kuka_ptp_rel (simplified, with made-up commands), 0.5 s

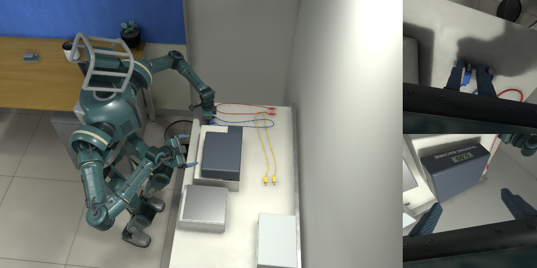R joints 81 60 -68 130 85 -51 48, 426 -79 300, 41 69 -59, -53 71 46, 110. L joints 30 62 -46 113 63 -88 55, 378 314 15, 0 0 -100, -24 97 0, 25. Torso joints 395. Base. Camera 823 -989 1680, -22 57 -79, 95 30 -4

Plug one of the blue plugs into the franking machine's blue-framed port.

L: PTP_REL {A1 0.02, A2 -0.10, A3 0.01, A4 -0.11, A5 -0.04, A6 -0.05, A7 0.20}
L: GRIP(0.0)
